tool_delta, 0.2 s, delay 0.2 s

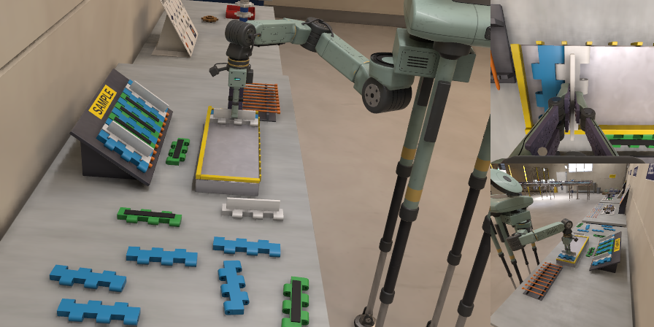R 19 690 1643, 0 100 -1, -1 -1 -100, 5. Base. Camera 769, 3 47 88, 100 -7 0

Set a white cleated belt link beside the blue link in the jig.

R499487500500500500495
